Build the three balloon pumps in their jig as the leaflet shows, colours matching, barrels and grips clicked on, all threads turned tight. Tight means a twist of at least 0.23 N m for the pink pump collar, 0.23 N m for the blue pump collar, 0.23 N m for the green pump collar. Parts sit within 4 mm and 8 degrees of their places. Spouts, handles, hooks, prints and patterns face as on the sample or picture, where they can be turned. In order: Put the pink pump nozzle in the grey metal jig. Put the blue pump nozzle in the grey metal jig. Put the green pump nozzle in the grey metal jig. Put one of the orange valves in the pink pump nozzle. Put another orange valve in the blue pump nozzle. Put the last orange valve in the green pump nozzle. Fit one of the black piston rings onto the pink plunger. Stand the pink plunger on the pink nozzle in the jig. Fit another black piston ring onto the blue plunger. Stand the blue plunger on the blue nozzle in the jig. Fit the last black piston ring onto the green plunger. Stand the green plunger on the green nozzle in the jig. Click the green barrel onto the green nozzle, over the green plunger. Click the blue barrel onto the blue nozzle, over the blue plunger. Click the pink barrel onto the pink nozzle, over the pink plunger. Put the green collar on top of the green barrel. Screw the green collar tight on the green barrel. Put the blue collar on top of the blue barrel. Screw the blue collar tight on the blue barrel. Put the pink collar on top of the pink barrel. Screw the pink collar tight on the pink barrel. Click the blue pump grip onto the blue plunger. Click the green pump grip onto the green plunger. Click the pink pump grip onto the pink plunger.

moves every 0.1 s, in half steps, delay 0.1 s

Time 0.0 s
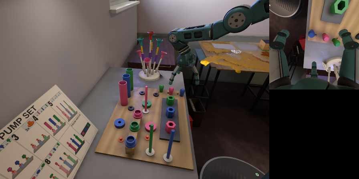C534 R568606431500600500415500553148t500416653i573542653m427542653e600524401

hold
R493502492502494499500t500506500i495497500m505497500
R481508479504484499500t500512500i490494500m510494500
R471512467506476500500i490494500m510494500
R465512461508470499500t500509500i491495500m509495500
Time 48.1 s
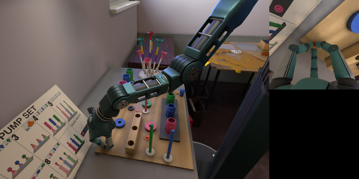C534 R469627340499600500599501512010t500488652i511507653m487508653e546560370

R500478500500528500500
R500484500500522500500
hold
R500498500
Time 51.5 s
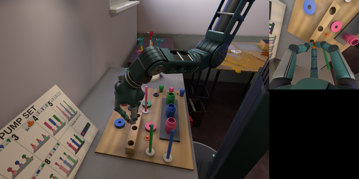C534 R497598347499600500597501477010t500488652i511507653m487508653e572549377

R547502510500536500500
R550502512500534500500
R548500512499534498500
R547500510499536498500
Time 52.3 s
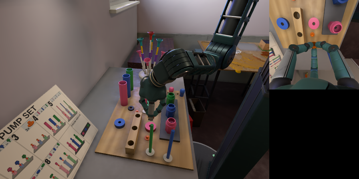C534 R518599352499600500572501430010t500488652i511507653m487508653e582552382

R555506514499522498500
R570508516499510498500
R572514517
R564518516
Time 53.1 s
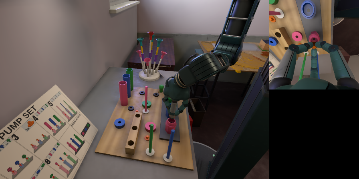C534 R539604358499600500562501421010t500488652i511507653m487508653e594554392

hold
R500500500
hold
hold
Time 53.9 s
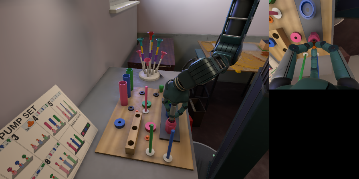C534 R539607358500600500562500421010t500488652i511507653m487508653e595554392

R500516500
R500510500
R499504498
R500502500
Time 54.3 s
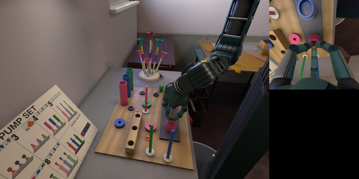C534 R539611358500600500562500421010t500488652i511507653m487508653e595554392

hold
hold
R500500500t500506496i490494493m510494494
R500498500t500499499i498499497m503498497
Rt500491500i506504499m495503499
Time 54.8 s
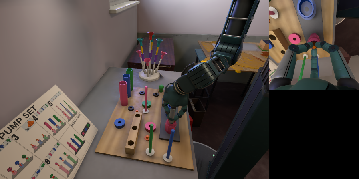C534 R539611358500600500562500421010t500488652i511507653m487508653e595554392

R498498501t500488501i509505500m492504500
R495488504t500489501i510506501m491505501
R487478506t500495501i506503501m495503501
R467482515
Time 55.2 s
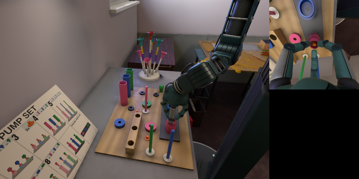C534 R538610358500600500562500421028t500477652i519511652m481511652e595554392

R444490522500502500500
R429500514500512500500
R422508498500522500500
R430520476500530500500
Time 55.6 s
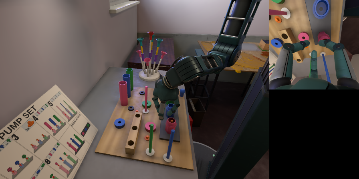C534 R528607361500600499559499419032t500476653i521512653m479512652e590554388

R444528461502532499500
R463530461502526499500
R475532468501516502500
R486542475499508503500
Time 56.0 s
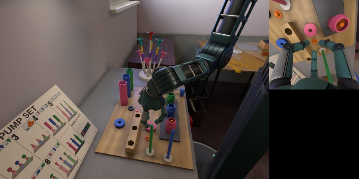C534 R514614353501600500539500408032t500476653i521512653m479512652e573550376

R490550482
R495542491
R499528496
R499514498
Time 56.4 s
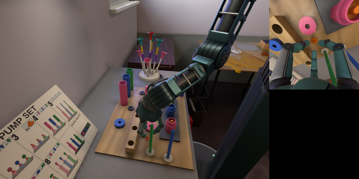C534 R513622350500600500537500407032t500476653i521512653m479512652e570548373

R500506500
hold
hold
hold
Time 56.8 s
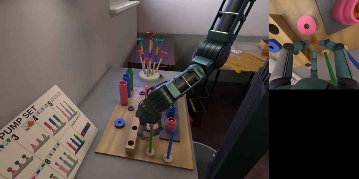C534 R513624350500600499537500407032t500476653i521512653m479512652e569548372

hold
R500512500t500506500i495497500m504498500
R500524500
R500524500t500506500i495497500m504497500
R500518500t500506500i495497500m505497500
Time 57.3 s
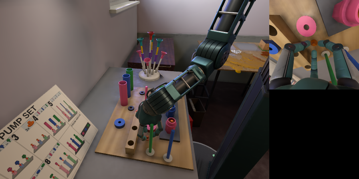C534 R513627350500600500537500407025t500480653i518510653m481511653e569547372

R498510501t500506500i495497500
R498504501t500506500i495497500m505497500
R500502500t500506500i495497500m505497500
R502500499502500499500t500506500i495497500m505497500
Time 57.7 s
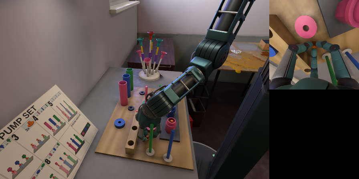C534 R512630350500600499537500407012t500487653i512507653m486508653e567547371

Rt500503498i496498498m503498498
R500502500t500505496i492495495m507496495
Rt500508494i488493492m511493492
Rt500509495m512493493
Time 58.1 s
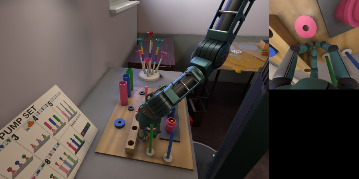C534 R512630350500600500537500407010t500489653i512507654m486508653e567547371

R501498502
R501484502
R503464501
R509440510500502500500
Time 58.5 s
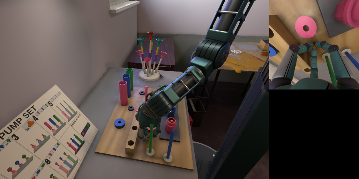C534 R513628350500600500537500407010t500489652i512507653m486508653e568547371

R519422519
R534422533500504500500
R549432548
R563448560500504500500
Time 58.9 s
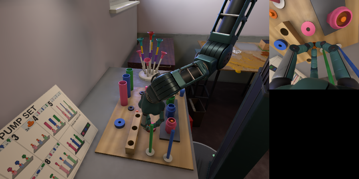C534 R516613354500600500535500406010t500489652i512507653m486508653e575550377

R572460569
R577474576501504497500
R577486576
R570494568500502500500
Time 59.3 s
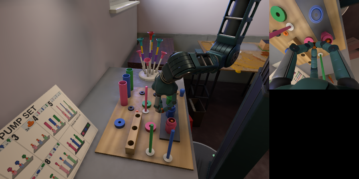C534 R531604369500600500533500406010t500489652i512507653m486508653e591554389

R557500555500502500500
R536508533
R515514514
R503510503
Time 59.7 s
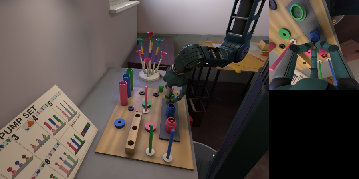C534 R543604381500600499532500405010t500489652i512507653m486508653e605553398

R500506500
R500502500
hold
hold
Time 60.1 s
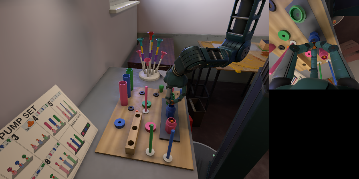C534 R543606381500600500532500405010t500489652i512507653m486508653e606553399

R500508500
R500518500
R500520500
R500518500
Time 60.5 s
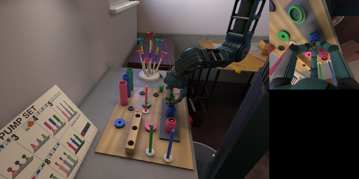C534 R544607381500600500532500405010t500489652i512507653m486508653e606553399

R501516502
R500512500
R500506500
hold
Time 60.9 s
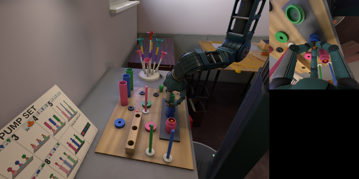C534 R544611382500600500532500405010t500489652i512507653m486508653e606553399

hold
R500500500t500507497i489494493m511494494
R500498500t500499499i497498496m504498497
Rt500490500i506503498m496502499
R499498498t500487501i509505500m493504500
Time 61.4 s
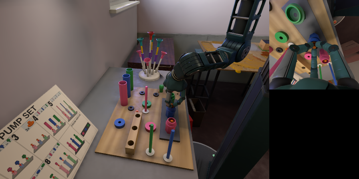C534 R543611382500600500532500405011t500488652i512507652m487508652e606553399

R493490492t500489501i510506501m491505501
R483480480m494503501
R465480456i502501500
R448488435
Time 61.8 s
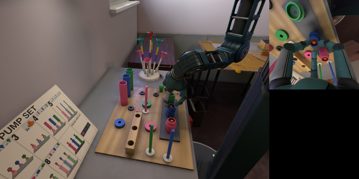C534 R542609379500600500532500405031t500476653i520512652m480512653e604553398

R432494425502502499500
R421498429501506497500
R413502444500514494500
R413506469501520491500
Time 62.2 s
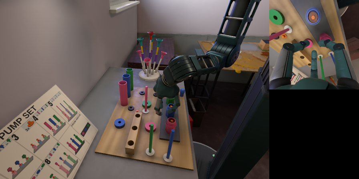C534 R528607364501600501530501405032t500476653i521512652m479512653e587553386

R417510509503522491500
R428514544503522491500
R443518572503522491500
R459522589504522492500
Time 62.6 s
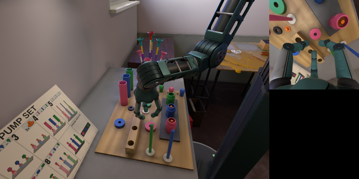C534 R509610366509600503512501401032t500476653i521512652m479512653e563547377

R472526591503516495500
R480530584
R487540571502502499500
R493546557
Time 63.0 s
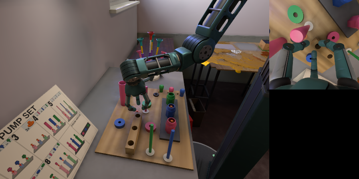C534 R503616385514599503503502400032t500476653i521512652m479512653e557545383

R496540533
R497530511
R499518503
hold
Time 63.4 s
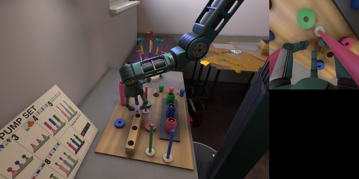C534 R502623391514599503503503400032t500476653i521512652m479512653e555544384

hold
hold
hold
R499514498t500503500i498499500m503498500
R497526499t500506500i496498500m505497500
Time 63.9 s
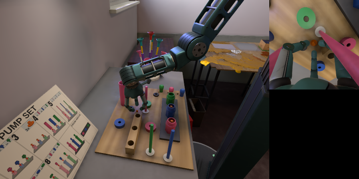C534 R502625391513599503503503400032t500476653i521512652m479512653e554543384

R497524499
R497518499t500506500i496498500m505497500
R500510500t500506500i496498500m505497500
R501504502t500506500i496498500m505497500
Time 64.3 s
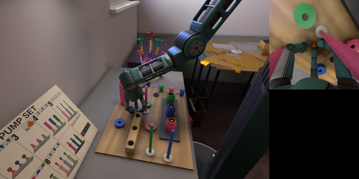C534 R501629391514599503503503400021t500482653i517510652m484509653e551541383

R500502500t500506500i496498500m505497500
Rt500506500i496498500m505497500
Rt500501499i498499500m506497499
Rt500500499i500500499m506496499
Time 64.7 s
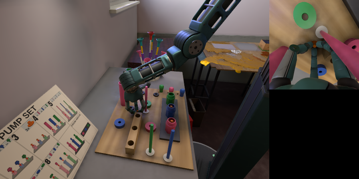C534 R501630391513599503503503400011t500488653i514508653m488507654e551541383

Rm507496499
Rt500503499i497499499m503499499
Rt500506498i493496498m506496496
Rt500509496i489493495m510494493
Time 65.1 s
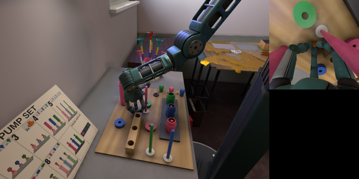C534 R501630391513599503503503400010t500487653i514508652m492505654e551541383

Rt500510495i487493493m512493491
hold
R503502501m512493492
R503500501
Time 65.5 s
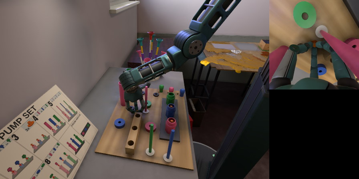C534 R501630391513599503503503400008t500488653i512507652m491505653e551541383

R503486501
R503466501
R502438499t500509496i491495496m506496497
R500416500t500508496i492495496m505497497
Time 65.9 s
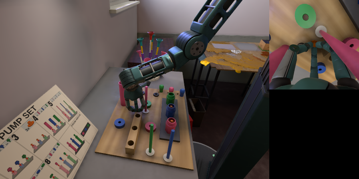C534 R502626391513599503503503400006t500488653i512507652m494504651e554543384

R498408501t500509496i491494496m506496497
R495410504503500503500i489493494m508496496
R481426514512504513500t500510495i488492493m508495495
R467442523519508521500i488492493
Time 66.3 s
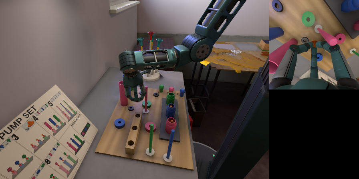C534 R501607391512599504503504400006t500488653i512507652m493504652e559546385

R460446527523510526500i488492493
R460444527522510529500i489492493
R464442524522510529500
R467440523522510529500i489492493
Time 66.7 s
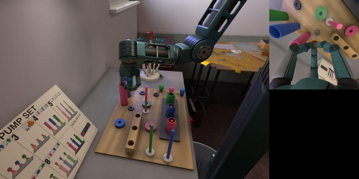C534 R493595397494598518494518402006t500488653i512507652m494504652e559546384

R471438522520512529500i489492494m508496496
R476436522518512530500i489492494
R477434520518512530500i489492494
R481432519516512531500i489492493
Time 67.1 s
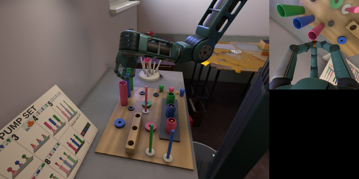C534 R486581402474591533480529406006t500488653i512507652m494504652e559546383

R485430517516512531500i489491493
R491430518516512531500i489491493m508496495
R495430516515514533500t501510495i489491493m508496496
R500430515513514534500t501510495i489491493m507496496
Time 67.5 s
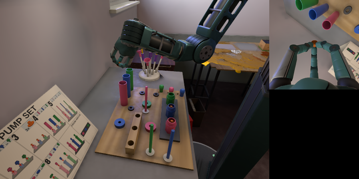C534 R482565406458578546465533412006t500488653i512507652m494504652e560546382

R507432515508514533500t501510495i489491493
R511438515506512532500t501510495i489491493m507497496
R519460513502510525500t501510495i489491493m507497496
R526488509495506516500t501510495i489491493m507497496
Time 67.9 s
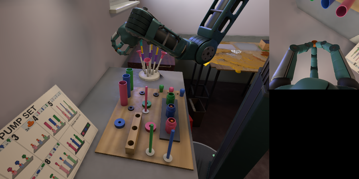C534 R483549410444562556447526419006t500488653i512507652m494504652e563547382

R528526502486500502500t501510495i489491493m507497496
R530558497481494487500t501510495i489490493m507497496
R534576495480490477500t501510495i489490493m507497496
R540584494479488473500t501510495i489490493m507497496
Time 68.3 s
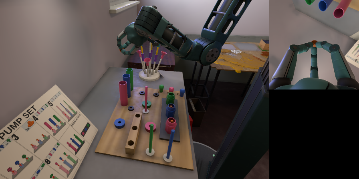C534 R488554410444566550447518417006t500488653i512507652m494504652e567549384

R546584492478488471500t501510495i489490493m507497497
R549580491480488471500t501510495i489490493m506497497
R556576491480488471500t501510495i489490493m506497497
R562574491480488469500t501510495i489490492m506498496
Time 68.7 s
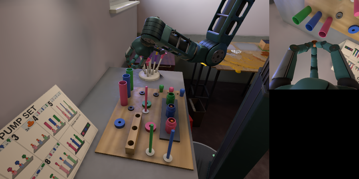C534 R500575408458585532460515410006t500488653i512507652m493504652e578552388

R569570493482490468500t501510495i489490492m506498496
R575568493482490470500t501510495i489490493m506498497
R582564493482492470500t501508496i490491494m504499498
R586558494482492470500t501507496i492493495m503499499
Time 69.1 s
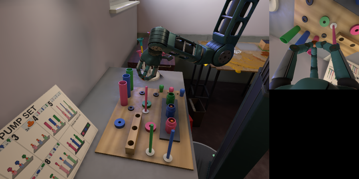C534 R514589406475595519469511405006t500488653i512507652m493504652e585553390

R591550494482492470500t501507497i492492495m503499499
R591544496485492471500t501507497i492492495m503499499
R585536498488494475500t501508496i491492494
R575528497490496480500t501508496i490492494m504499498
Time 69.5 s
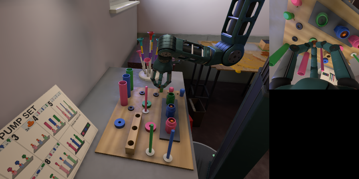C534 R536602405499600505478505403007t500488653i512507652m493504652e599554393

R558518498491498486500t501508496i491492494m504499498
R540510500494498489500t501508496i492492495m504499498
R519506500t501508496i492492495m503499499
Rt501508496i492492495m503499499
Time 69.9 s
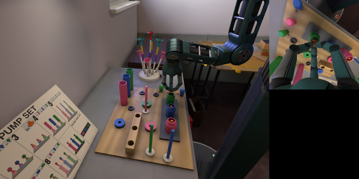C534 R547605405508600500480502402006t500488653i512507652m493504652e605553393

R500500500t501508496i492492495m503499499
Rt501508496i491492494m504499498
R500500500t501508496i491492494m504499498
Rt501508496i491492494m504499498
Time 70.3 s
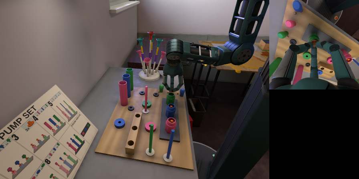C534 R548605405509600500480502402007t500488653i512507652m493504652e605553393

Rt501508496i492492495m503499498
R496508499t501508496i492492495
R493516498t501508496i492492495
R494520500t501508496i492492495m504499499
